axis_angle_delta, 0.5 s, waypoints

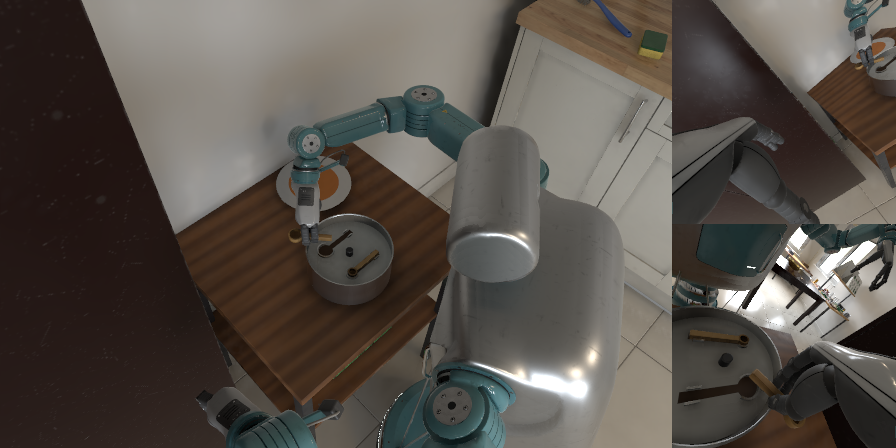R 501 -140 118, 1 0 -100, -30 95 0, 8, tips 15 35 125, 24 58 125, 7 57 126. L 386 360 338, 0 0 -100, -94 34 0, 96, tips 15 12 123, 21 -106 124, 4 -106 125. Base. Camera 184 527 1116, 22 -57 -79, -93 -36 0

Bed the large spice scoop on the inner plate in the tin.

right position: -1.5 -1.2 0.0; rotation: 0.01 0.01 1.00 14.1; gripper: 0.0; thumb: 0.1 1.1 -0.3; index: -0.1 -0.5 -0.2; middle: -0.1 -0.5 -0.2
left position: 0.0 0.0 0.0
base: 0.0 0.0 0.0
